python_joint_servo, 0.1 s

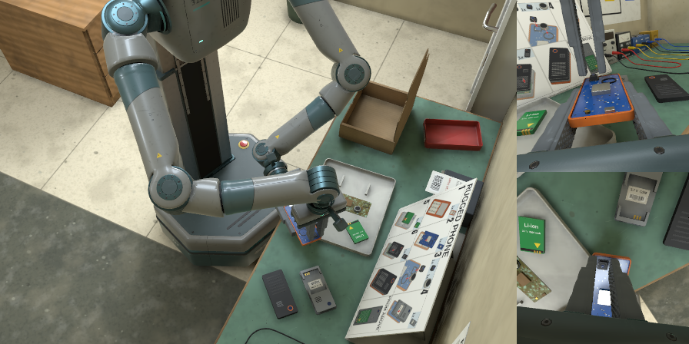R joints 65 26 -73 84 -110 94 -106, 652 -142 96, -5 2 -100, -34 -94 0, 18. L joints 52 5 -116 90 -42 -82 113, 605 -138 64, 94 -34 -6, -34 -94 0, 57. Torso joints 792. Camera 1106 -685 1428, -44 35 -83, 67 74 -4
right.servo_j([1.142, 0.457, -1.269, 1.466, -1.916, 1.635, -1.857])
right.gripper.move(0.018)
left.servo_j([0.909, 0.090, -2.017, 1.568, -0.726, -1.434, 1.971])
left.gripper.move(0.057)
torso.move(0.792)

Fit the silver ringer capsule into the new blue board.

right.servo_j([1.192, 0.447, -1.270, 1.492, -1.884, 1.672, -1.933])
left.gripper.move(0.047)
